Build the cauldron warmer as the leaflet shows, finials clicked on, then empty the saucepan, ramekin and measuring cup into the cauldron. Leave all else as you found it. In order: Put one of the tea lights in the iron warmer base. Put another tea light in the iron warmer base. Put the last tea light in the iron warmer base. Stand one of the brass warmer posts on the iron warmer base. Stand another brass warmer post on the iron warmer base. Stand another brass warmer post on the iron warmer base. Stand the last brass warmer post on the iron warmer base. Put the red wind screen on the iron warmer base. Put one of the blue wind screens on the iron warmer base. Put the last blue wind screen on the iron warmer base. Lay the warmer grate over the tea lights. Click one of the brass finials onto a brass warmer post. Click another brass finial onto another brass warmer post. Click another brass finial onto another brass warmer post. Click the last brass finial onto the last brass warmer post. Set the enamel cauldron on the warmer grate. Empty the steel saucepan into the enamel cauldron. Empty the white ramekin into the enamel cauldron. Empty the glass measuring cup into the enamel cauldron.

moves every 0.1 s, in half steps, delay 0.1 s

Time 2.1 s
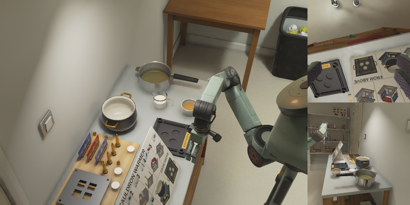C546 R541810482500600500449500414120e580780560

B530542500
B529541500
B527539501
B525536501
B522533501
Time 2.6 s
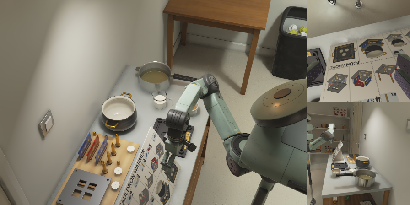C546 R517810471500600500449500414120e555780549

B520528500
B516522500
B512517500
B508512500
hold
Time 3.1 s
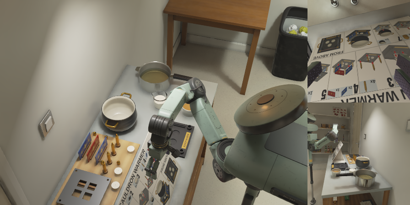C546 R502810464500600500449500414120e540780541

hold
hold
hold
hold
hold
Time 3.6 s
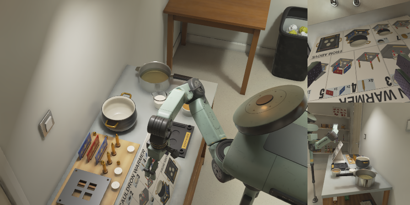C546 R502810464500600500449500414120e538780541

hold
R498498501500500500460
R492492509500500500460
R481480521500504500460
R466466537500512500460
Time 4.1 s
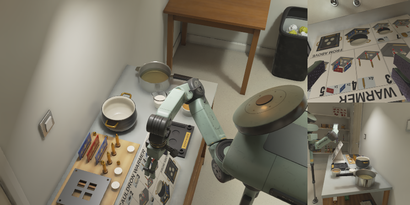C546 R501809466500600500449500414109e538780541

R453456550500520500460
R442452565500528500460
R437456577501534502461
R436472583501536502500
R439488586501538502500
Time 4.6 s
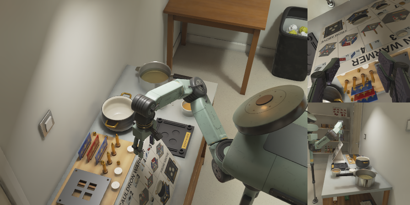C546 R487798481500600500431500428064e540778541

R445508583501538502500
R452528580501538502500
R459550579501538502500
R465568577501538502500
R474582569500536500500
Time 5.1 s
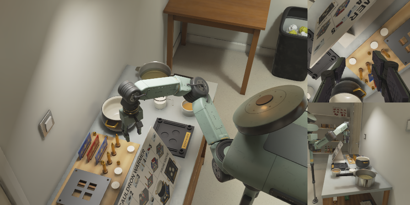C546 R474804502500600500410500456048e543781544

R481592561500532500500
R487596556501530502500
R490598550501528502500
R493598548501526502500
R493600548500526500500
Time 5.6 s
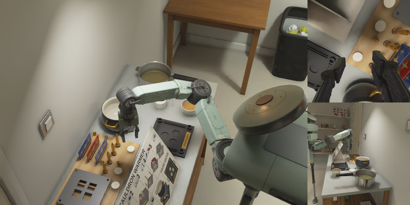C546 R469829517500600500402500483048e548792551

R494600549500526500500
R495596544500524500500
R496592532501518502500
R498582523501512502500
R499558511500506500500
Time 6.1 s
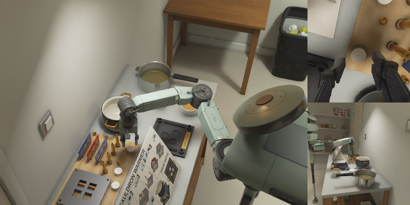C546 R468854528500600500400500503048e552804556

R498534504500504500500
R498514501
hold
hold
hold
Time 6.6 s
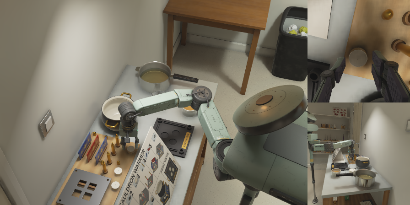C546 R468861529500600500400500505048e553808557

R502502499
R502514499
R503524500
R501528502
R500524500500500500486
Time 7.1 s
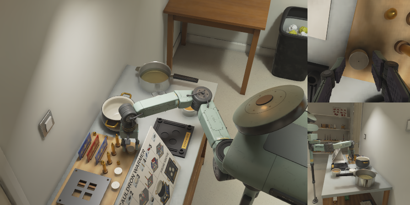C546 R468864529500600500400500505048e553809558

R502514499
hold
R500500500
hold
hold
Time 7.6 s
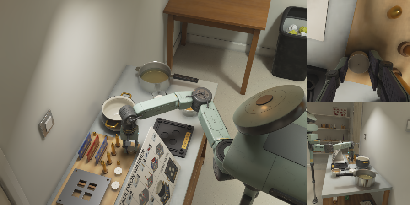C546 R468867529500600500400500505037e553811558

R500496500
R500486500
R504474502
R516462507500506500500
R534458516500512500500
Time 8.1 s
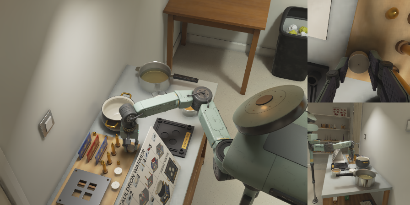C546 R469863529500600500400500506037e554810558

R559460529500522500500
R576470538500530500500
R591478543500536500500
R593484542500536500500
R596490545499538498500
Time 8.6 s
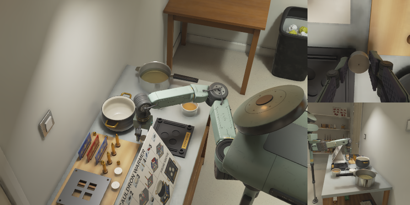C546 R487855538499600500405499530037e571805560

R593496545499536498500
R594506546499536498500
R594512543500536500500
R596520545502538499500
R587524541500534497500
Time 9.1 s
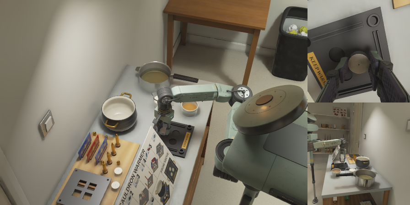C546 R512856550499600500420499560037e599806557

R571530534499528498500
R552534524499520498500
R527532514
R508526504502502499500
R501516502
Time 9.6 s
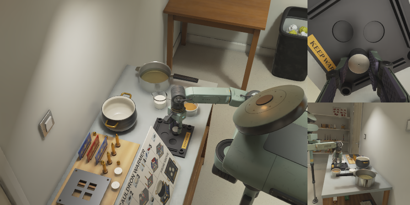C546 R526864557500600500432500574037e616810551

R500504500
hold
hold
hold
R499504498
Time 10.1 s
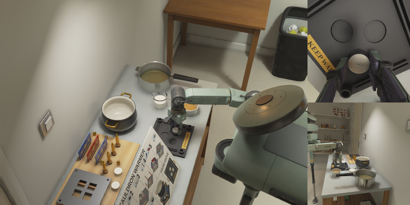C546 R526865557500600500433500574037e616811551

R499508496
R500512497
R502514499
R500508500
hold
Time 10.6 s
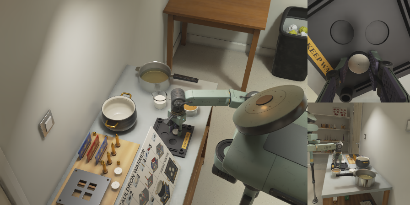C546 R526867557500600500432500574037e616812551

hold
hold
R500500500500502500510
hold
hold
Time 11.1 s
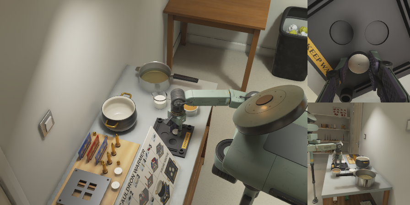C546 R526867557500600500433500574038e616812551

hold
hold
hold
R500496500
R500486500
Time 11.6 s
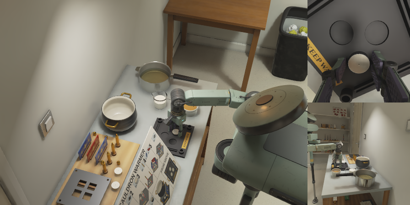C546 R526867557500600500433500574047e616812551

R494476500
R479470494500506500500
R460468484500514500500
R434470472500524500500
R417474463500530500500
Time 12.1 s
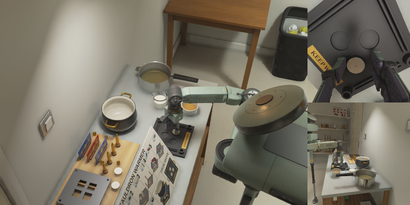C546 R520860554500600500438500579047e612808553

R409478457500534500500
R406478451498536501500
R408478444498536501500
R411478441500536500500
R417480436500536500500
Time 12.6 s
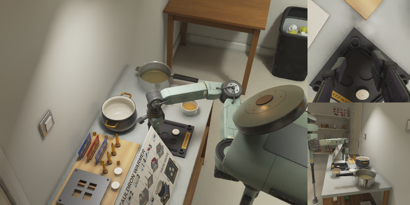C546 R496854541501600500466500594047e587799557

R419482432500538503500
R422484427500538503500
R428484424500538500500
R430486418500538500500
R435488416500536503500
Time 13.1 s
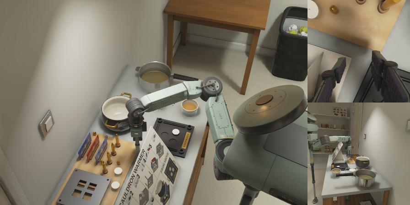C546 R476850522501600500500500600047e562790554

R438490411500536503500
R444490409500536500500
R448494408500536500500
R453494404498534501500
R457496406498534501500
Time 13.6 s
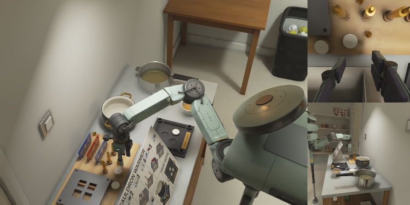C546 R461847498501600500533500595047e540784544

R460498406498532501500
R470502424501526502500
R476508444501520502500
R488516471498510501500
R495520488498504501500
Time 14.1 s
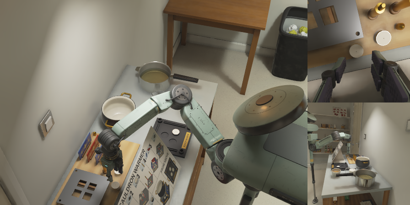C546 R452848478500600500554499584047e525780532

R499514498
hold
hold
hold
R501506502
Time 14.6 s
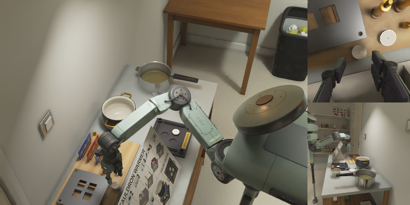C546 R452850477500600500555500584047e524781532

R500514500
R500532500
R500550500
R501558502
R501554502
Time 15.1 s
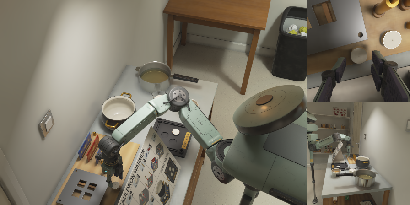C546 R452858477500600500555500584047e522784533

R503544500
R502530499500500500488
R500516500
hold
hold
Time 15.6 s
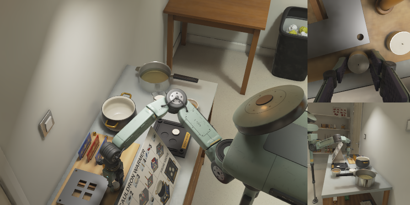C546 R452867477500600500555500584040e521788534

hold
R500490500
R500478500
R503466510500502500500
R508458525500506500500
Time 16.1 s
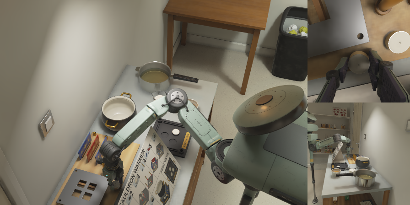C546 R452864477500600500555500584037e521787533

R517464551500512500500
R528478576500516500500
R538488594500520500500
R541490599499522498500
R547490596499524498500
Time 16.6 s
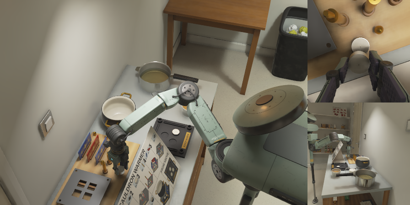C546 R459857495499600500565500576037e534783540

R553492594500524500500
R562492592502526499500
R569494588502526499500
R576496580500526500500
R580498573500526500500
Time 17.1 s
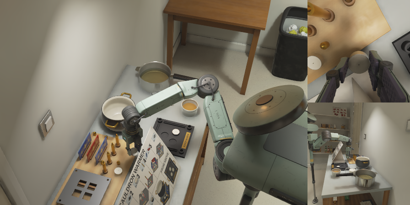C546 R475855520500600500581501559037e557780548

R587500565500526497500
R593502560500526497500
R596506552500524500500e604508499
R598506545500524500500e607538506
R603508538500524497500e609548505
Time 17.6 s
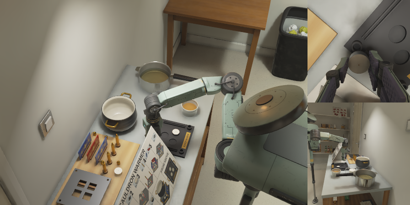C546 R498856536499600500592501538037e584778549

R601510530500522497500e603542492
R586520521499518498500
R565534515500514500500
R538538507502508499500
R515534503500504497500
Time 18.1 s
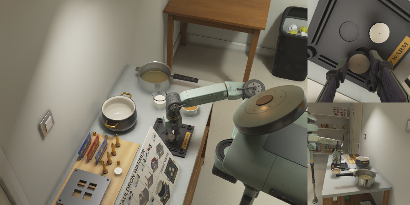C546 R520861543499600500598501522037e609788547

R503520500
R500510500
hold
hold
hold
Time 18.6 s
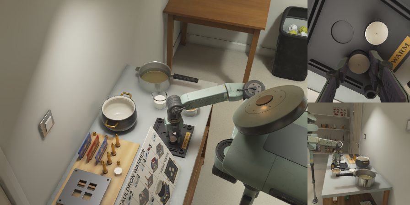C546 R521865543500600500598500521037e610789547

R500502500
R500506500
R500510500
R500514500
R500512500
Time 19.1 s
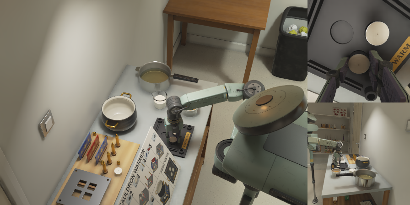C546 R521866543500600500598500521037e610790547

hold
hold
R498500501500500500510
hold
hold
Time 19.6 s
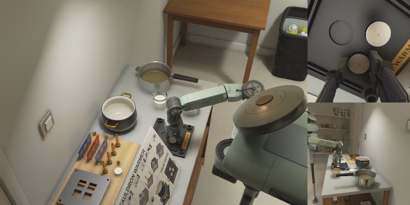C546 R521868543500600500598500521038e610790548

hold
hold
R499490498
R499478498
R487468498
